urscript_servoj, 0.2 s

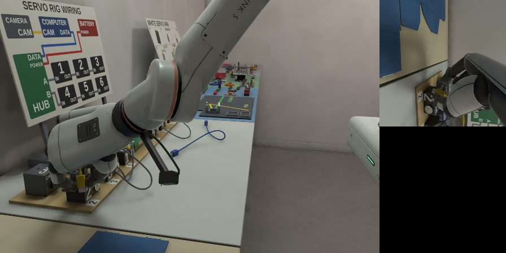R joints -34 44 96 94 -44 -98, 733 237 64, 37 -62 -70, 86 51 0, 0, tips 31 57 174, 33 89 179, 8 53 98, -14 52 85, -30 52 79. Torso joints 584. Base. Camera 402 775 344, 21 -94 -28, -98 -22 1
servoj([-0.5866, 0.7641, 1.6806, 1.6350, -0.7632, -1.7147])
rq_move(255)
set_thumb([0.031, 0.057, 0.174])
set_index([0.033, 0.089, 0.179])
set_middle([0.008, 0.053, 0.098])
set_ring([-0.014, 0.052, 0.085])
set_little([-0.030, 0.052, 0.079])
set_torso([0.584])
set_base([0.000, 0.000, 0.0000])

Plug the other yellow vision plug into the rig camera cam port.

servoj([-0.5841, 0.7701, 1.6797, 1.6291, -0.7601, -1.7110])
set_thumb([0.032, 0.063, 0.172])
set_index([0.032, 0.084, 0.178])
set_ring([-0.014, 0.051, 0.086])
set_little([-0.029, 0.052, 0.079])
set_base([0.000, 0.000, -0.0001])
